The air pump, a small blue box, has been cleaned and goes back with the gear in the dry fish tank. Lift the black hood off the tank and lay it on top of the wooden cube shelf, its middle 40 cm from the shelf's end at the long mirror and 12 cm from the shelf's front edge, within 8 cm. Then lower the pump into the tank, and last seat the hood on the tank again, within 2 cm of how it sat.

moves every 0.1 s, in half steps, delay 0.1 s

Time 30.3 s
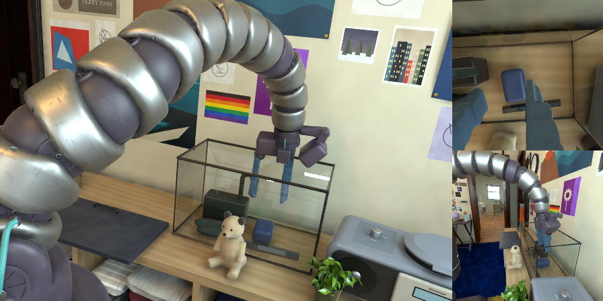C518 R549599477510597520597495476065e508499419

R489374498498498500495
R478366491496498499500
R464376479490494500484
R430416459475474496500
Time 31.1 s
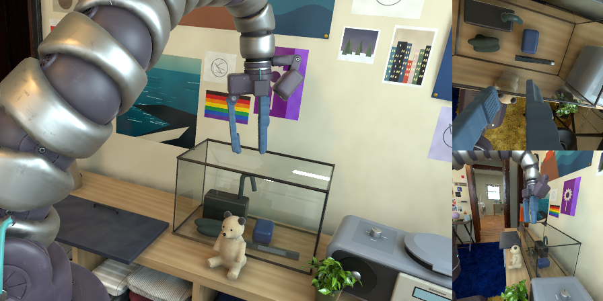C518 R522569461518598489597484518045e480481420

R380526445441444495500
R387538452441446495500
R391546455441446495500
R399552462444448495500e398570547
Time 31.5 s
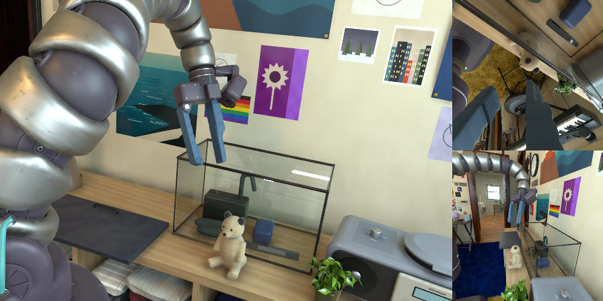C518 R498576450535585461580495560045e457493428

R409552466448450494500e391564540
R412552472448450492500e385568539
R419556473450448492500e381574529
R421556474452450492500e381574515
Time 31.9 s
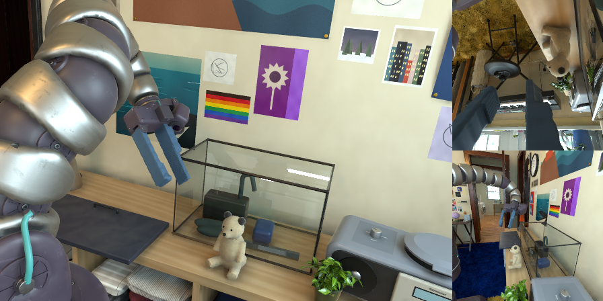C518 R480588443557565449552519583045e431508435

R421552476454450491500e379574505
R419552475454452489500e381580493
R417552475456452489500e380582485
R413552476456452491500e380580475
